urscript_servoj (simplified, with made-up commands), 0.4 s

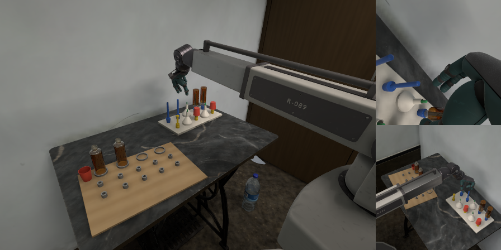R joints -11 95 223 -21 -61 -2, 846 86 184, 1 -38 -93, 98 16 -6, 52, tips 15 14 122, 24 81 123, 7 81 123, -9 32 79, -18 32 70. Torso joints 561. Base. Camera -5 488 499, 78 -40 -48, -45 -89 1
servoj([-0.1841, 1.6571, 0.223, -0.3588, -1.0697, -0.0409])
rq_move(114)
set_thumb([0.015, 0.014, 0.122])
set_index([0.024, 0.081, 0.123])
set_middle([0.007, 0.081, 0.123])
set_ring([-0.009, 0.032, 0.079])
set_little([-0.018, 0.032, 0.070])
set_torso([0.561])
set_base([0.000, 0.000, 0.0000])

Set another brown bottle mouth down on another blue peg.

servoj([-0.2173, 1.6637, 0.192, -0.0485, -1.1007, -0.0538])
rq_move(113)
set_ring([-0.009, 0.031, 0.078])
set_little([-0.017, 0.032, 0.070])
set_base([0.000, 0.000, 0.0001])
